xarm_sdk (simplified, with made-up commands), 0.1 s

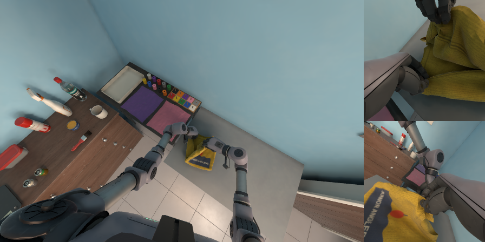R 386 -110 174, 7 30 -95, 36 88 31, 0, tips 16 47 121, 22 61 126, 5 59 126, -11 53 122, -29 53 110. L 441 -7 71, -21 -1 -98, -58 81 12, 0, tips 16 -44 121, 22 -59 124, 5 -58 123, -11 -40 60, -27 -38 55. Base. Camera 214 14 991, 35 9 -93, 25 -97 0
right.set_servo_cartesian([385.9, -109.6, 174.2, 162.0, -2.6, 158.5])
right.set_gripper_position(0)
right.move_thumb(16.3, 46.7, 120.8)
right.move_index(21.7, 61.1, 126.2)
right.move_middle(5.0, 58.7, 126.0)
right.move_ring(-11.2, 52.5, 122.1)
right.move_little(-29.2, 52.7, 109.7)
left.set_servo_cartesian([441.3, -7.3, 70.9, 173.0, -10.1, -143.1])
left.set_gripper_position(0)
left.move_thumb(15.9, -44.4, 120.7)
left.move_index(21.6, -59.3, 123.9)
left.move_middle(5.0, -57.8, 122.5)
left.move_ring(-11.4, -40.2, 59.9)
left.move_little(-27.1, -37.5, 54.7)
base.move(0.0, 0.0, 0.0)

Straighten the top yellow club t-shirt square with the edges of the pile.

right.set_servo_cartesian([386.1, -109.4, 174.1, 162.0, -2.6, 158.5])
right.move_thumb(20.5, 74.0, 104.6)
right.move_index(19.7, 36.0, 115.1)
right.move_middle(5.0, 45.5, 119.6)
right.move_ring(-11.4, 51.8, 122.0)
right.move_little(-29.6, 53.5, 109.7)
left.set_servo_cartesian([441.0, -5.6, 71.1, 173.0, -10.1, -143.1])
left.move_thumb(16.9, -52.8, 117.7)
left.move_index(21.6, -53.4, 122.6)
left.move_middle(5.0, -53.4, 121.6)
left.move_ring(-11.4, -40.8, 57.8)
left.move_little(-27.1, -38.1, 53.4)
base.move(0.1, 0.1, 0.0)
